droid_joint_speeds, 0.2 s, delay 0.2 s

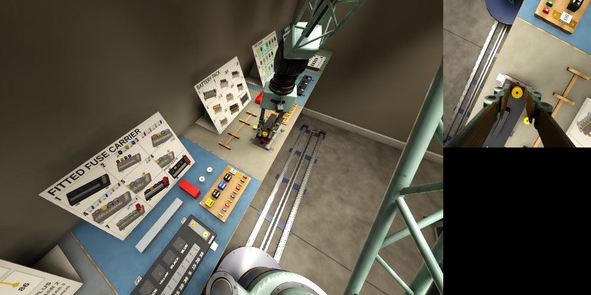R joints -33 29 116 0 35 -166, 589 358 965, 0 0 -100, -32 95 0, 34. Torso joints 92. Base. Camera 41 252 1513, 50 34 -80, 57 -82 0

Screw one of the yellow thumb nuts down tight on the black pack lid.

[0.00, 0.00, 0.00, 0.00, 0.00, 1.35, 0.92, 0.000, 0.000, 0.000, 0.00]
